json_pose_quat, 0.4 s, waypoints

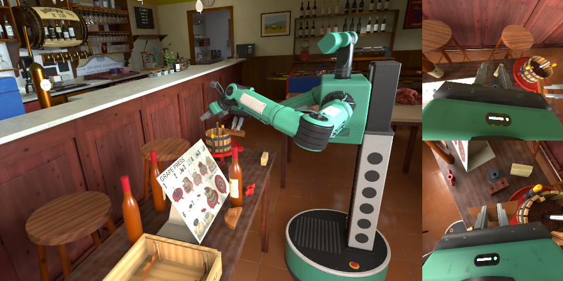R 563 143 214, 16 55 -82, 96 -29 -1, 22. L 630 393 343, 79 -21 -57, -26 -97 1, 28. Base. Camera 159 1475 665, 36 -87 -35, -93 -36 -6
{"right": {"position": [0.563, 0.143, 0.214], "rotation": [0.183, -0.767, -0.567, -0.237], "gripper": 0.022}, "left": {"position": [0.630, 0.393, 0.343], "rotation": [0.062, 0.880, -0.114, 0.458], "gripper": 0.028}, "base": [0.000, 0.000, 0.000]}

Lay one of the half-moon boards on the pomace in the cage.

{"right": {"position": [0.601, 0.116, 0.254], "rotation": [0.119, -0.875, -0.382, -0.275], "gripper": 0.000}}
